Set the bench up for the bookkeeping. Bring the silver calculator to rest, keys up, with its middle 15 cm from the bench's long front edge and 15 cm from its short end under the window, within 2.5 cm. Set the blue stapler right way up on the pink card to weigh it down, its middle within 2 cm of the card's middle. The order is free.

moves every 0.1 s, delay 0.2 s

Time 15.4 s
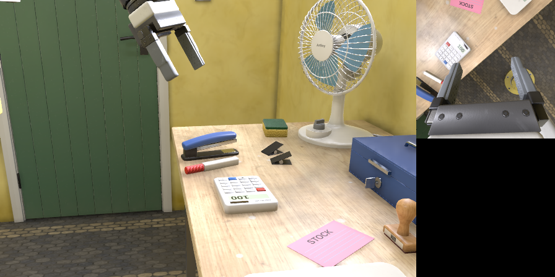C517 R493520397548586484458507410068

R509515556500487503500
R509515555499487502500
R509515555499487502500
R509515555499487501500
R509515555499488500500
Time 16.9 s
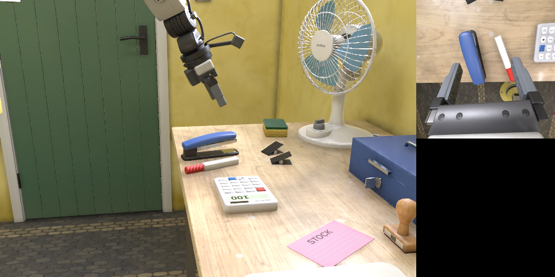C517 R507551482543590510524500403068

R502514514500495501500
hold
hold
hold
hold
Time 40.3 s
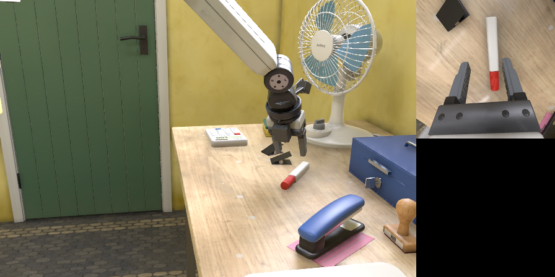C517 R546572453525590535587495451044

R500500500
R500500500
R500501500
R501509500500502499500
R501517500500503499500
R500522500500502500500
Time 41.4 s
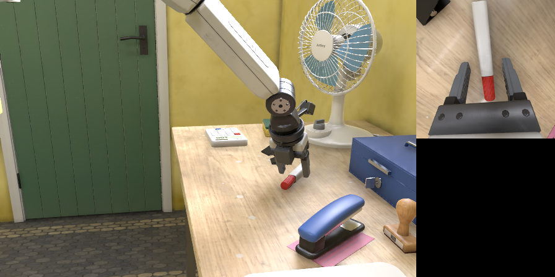C517 R547583451526591534586495448044

hold
R500500500500500500467
hold
hold
hold
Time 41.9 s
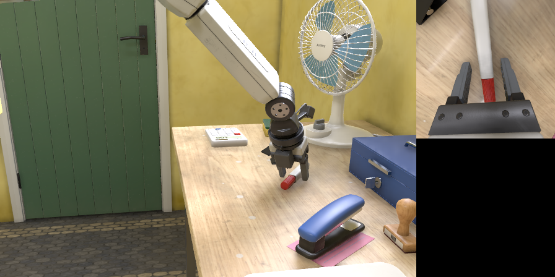C517 R547584451526590534586494448029

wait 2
R496489501500502501490
R490478502500504501500
R481468507500508500500
R470466510501512500500
R460474514501514499500
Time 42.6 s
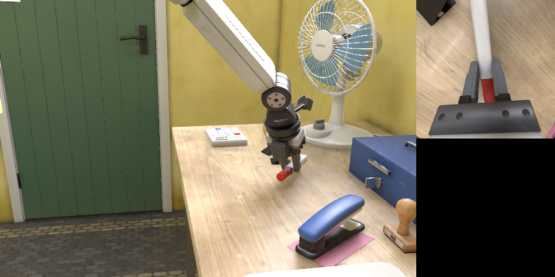C517 R544578452527591533583495445017

R453487516501514500500
R449496518502513500500
R449500518502513499500
R450509517500514500500
R454518515499515501500
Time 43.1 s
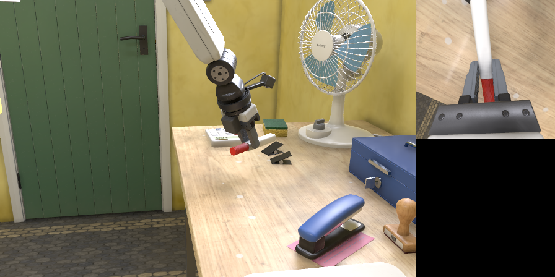C517 R521569460535589527567496426017

R464526511498513501500
R475529507498510501500
R487526504499506501500
R495519502
R499511501
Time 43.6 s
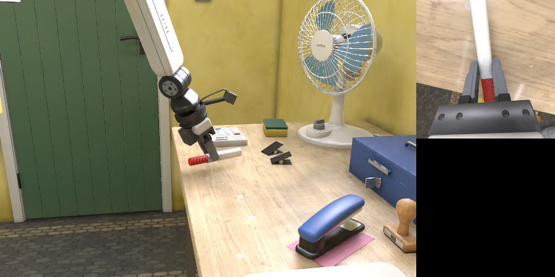C517 R502580466540590517549495413017

R500506500500500500527
hold
hold
hold
hold
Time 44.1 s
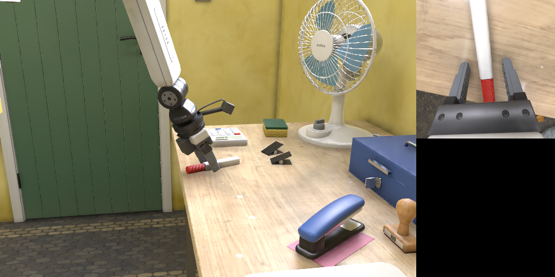C517 R501585466540590516548495412044

hold
R499489500
R497478498500500500510
R491467494
R485460489500500500510
R482457487
R482460487500500500504
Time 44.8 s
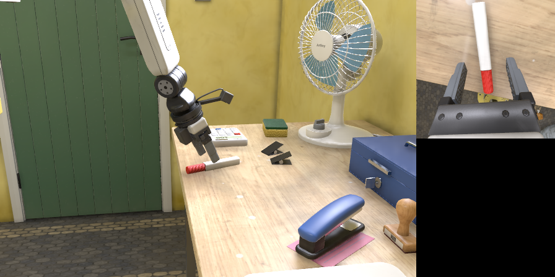C517 R500577465540590516548495412054

R485470489
R489479492
R494490496500500500500
R498497499
hold
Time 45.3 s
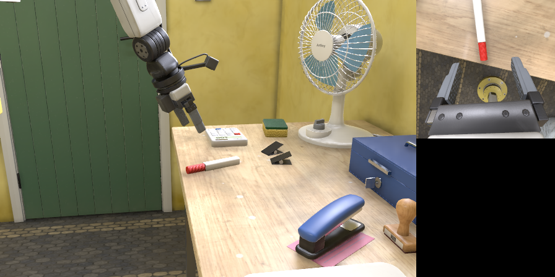C517 R492558459540590517548495412068

hold
hold
hold
hold
hold
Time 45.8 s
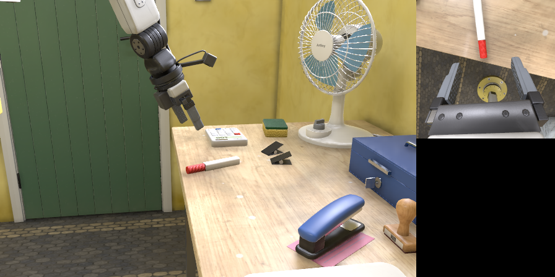C517 R491557459540590517548495413068

hold
hold
hold
hold
hold
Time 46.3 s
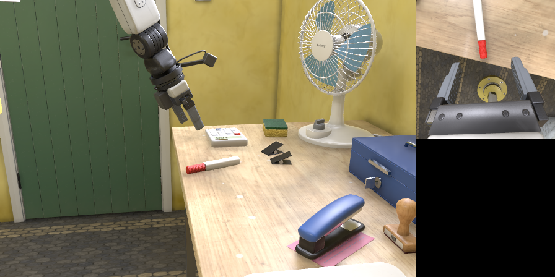C517 R491557459540590517548495412068

done
